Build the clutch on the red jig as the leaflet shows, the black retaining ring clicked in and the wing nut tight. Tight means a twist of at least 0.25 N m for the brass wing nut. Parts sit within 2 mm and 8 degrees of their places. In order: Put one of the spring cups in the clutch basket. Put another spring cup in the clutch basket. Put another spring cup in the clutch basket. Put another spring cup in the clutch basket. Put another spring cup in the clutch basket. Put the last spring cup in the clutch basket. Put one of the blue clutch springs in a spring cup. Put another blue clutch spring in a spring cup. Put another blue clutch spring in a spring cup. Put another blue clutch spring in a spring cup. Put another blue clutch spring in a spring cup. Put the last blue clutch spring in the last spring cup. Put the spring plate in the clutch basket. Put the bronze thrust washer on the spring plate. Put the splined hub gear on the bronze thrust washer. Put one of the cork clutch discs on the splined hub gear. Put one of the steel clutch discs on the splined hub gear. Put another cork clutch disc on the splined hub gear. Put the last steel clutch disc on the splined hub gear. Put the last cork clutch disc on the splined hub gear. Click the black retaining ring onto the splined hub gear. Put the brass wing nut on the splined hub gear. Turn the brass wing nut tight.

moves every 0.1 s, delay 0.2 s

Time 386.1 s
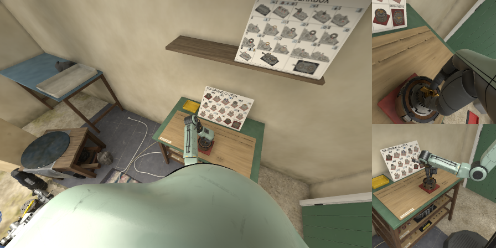C553 R540711364500600500598500481009t518536649i521575650m508554576r486552567e508661287

R496501504t501490500i498513499m500498508r500499506
R496502503t501489500i499512500m500496507r500499506
R496502499500497500500t501493500i500507500m499499507r500499506
R494502494500495500500i500502500m499500506r500498505
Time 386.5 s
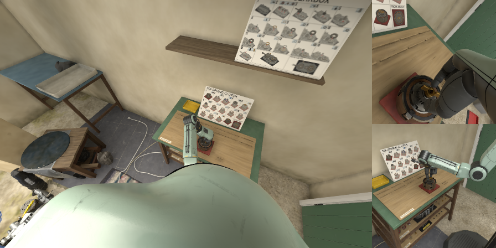C553 R539710364500600500598500481019t518530649i520582650m508555579r487551570e508661287

R489502490500492499500r500498504
R484503488500489499500r500499503
R480504493500488500500
R480503501500488500500
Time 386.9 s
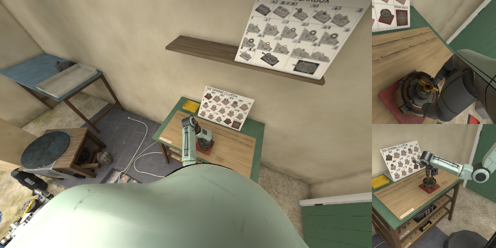C553 R536710361500600500599500489030t519522649i519591650m508552588r487549578e507663281

R483504510500488500500i500497500
R487504517500488501500
R494504521499488501500i501496500
R502503522500487500500i501495500
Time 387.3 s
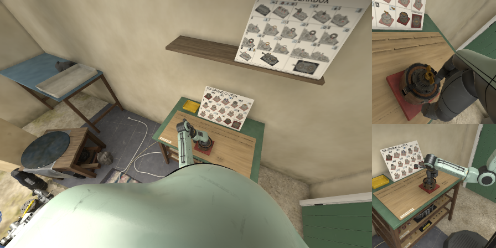C553 R528710360501600500600499507032t519522649i519594650m508552589r487548580e505665275

R511503519501487500500
R517504512500488500500
R521504502500488500500i500502501
R522504493501488500500i500503501
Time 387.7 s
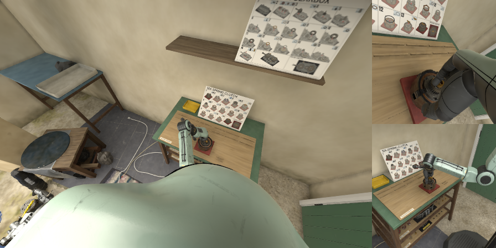C553 R529710367500600500596500526029t519522649i520587650m508552589r487548580e506664276

R518504484500488500500i500504501
R512503479500488500500i499504500
R504503477500488500500i499504500
R496503478500488499500
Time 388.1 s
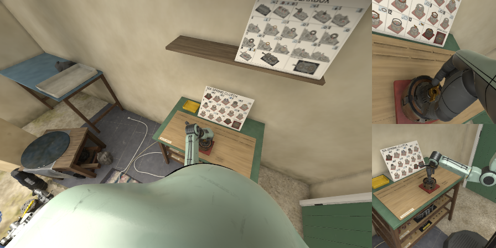C553 R537710364500600500590500544029t519522649i521588650m508552589r487548580e508666268

R489504482500488499500i499500499
R484504489500489500500
R481504499500489501500i499497499
R482504508500488500500i500495500
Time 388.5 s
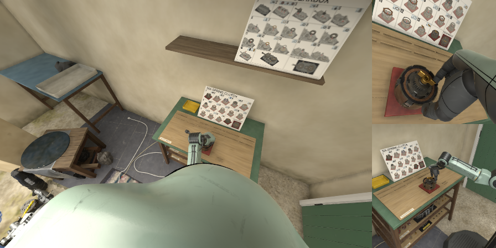C553 R537710354501600500579500561032t519522649i520595650m508552589r487548580e507667254

R486504515500487500500i501494500
R492504520500487501500i501495500
R501504522499488501500
R510504520500488500500
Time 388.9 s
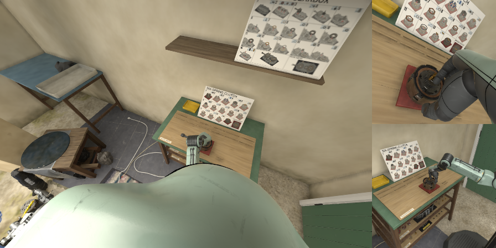C553 R530710356501600500567499574031t519522649i519591650m508552589r487548580e507667252

R518504513500488500500
R524503506500488500500i500503500
R525503498501488500500i499504501
R523503490501488500500i499504501
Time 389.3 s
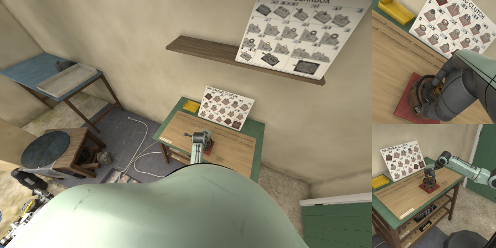C553 R534711362500600499552500586028t519522649i520587649m508552589r487548580e508667257

R517503484500488500500i499503500
R510503480499488500500i499501500
R500504480499489500500
R492504483500489500500i499498500
